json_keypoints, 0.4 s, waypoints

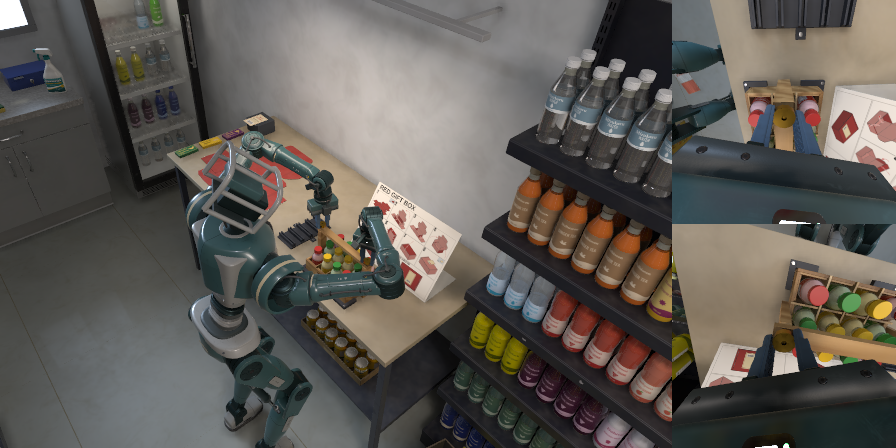R 435 -185 1038, 0 0 -100, -43 90 0, 27. L 431 72 1038, 0 0 -100, 97 -23 0, 27. Base. Camera -511 -1102 2331, 50 57 -65, 77 -63 3
{"right": {"points": [435.5, -184.8, 1157.6, 445.1, -206.4, 1037.6, 425.0, -164.0, 1037.6]}, "left": {"points": [431.0, 71.5, 1158.3, 454.0, 66.6, 1038.3, 408.4, 77.5, 1038.3]}, "base": [0.0, 0.0, 0.000]}

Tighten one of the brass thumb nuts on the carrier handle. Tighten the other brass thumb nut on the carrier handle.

{"right": {"points": [435.3, -185.0, 1157.6, 430.7, -194.1, 1037.6, 438.8, -175.8, 1037.6]}, "left": {"points": [430.8, 72.0, 1158.4, 436.2, 63.5, 1038.4, 426.4, 80.9, 1038.4]}, "base": [0.1, 0.1, 0.000]}
